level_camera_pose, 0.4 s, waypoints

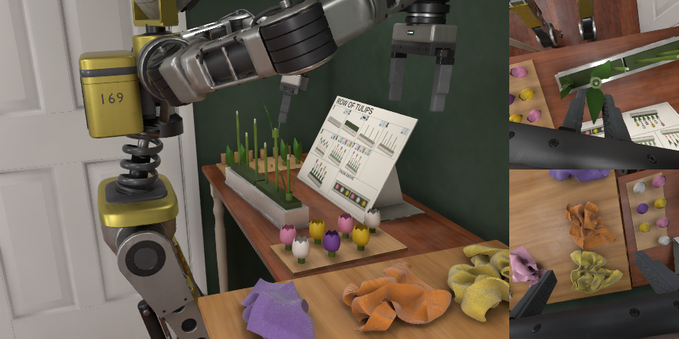R 265 154 837, -8 100 -3, -29 0 96, 110. L 63 268 1276, -24 97 3, 12 0 99, 23. Base. Camera 546, -1 31 95, 100 4 0
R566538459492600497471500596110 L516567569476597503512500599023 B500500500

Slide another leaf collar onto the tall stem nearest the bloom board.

L516589569476597503512500599000
